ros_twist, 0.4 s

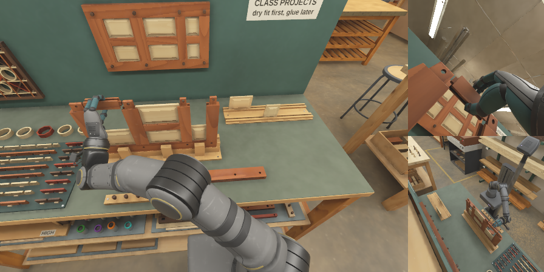R 493 424 1131, 99 -5 -13, 13 -2 99, 25, tips 12 20 105, 20 58 105, 5 59 106. Base. Head -5 48. Camera 18 153 1494, 67 -6 -74, -9 -100 0

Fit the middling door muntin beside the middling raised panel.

twist: {linear: {x: 0.001, y: -0.005, z: -0.014}, angular: {x: -0.05, y: 0.00, z: 0.00}}
gripper: {position: 0.011}
thumb: {thumb_x: 0.000, thumb_y: 0.000, thumb_z: 0.000}
index: {index_x: 0.000, index_y: 0.000, index_z: 0.000}
middle: {middle_x: 0.000, middle_y: 0.000, middle_z: 0.000}
cmd_vel: {linear: {x: 0.000, y: 0.000}, angular: {z: 0.000}}
head: {pan: 0.00, tilt: 0.00}
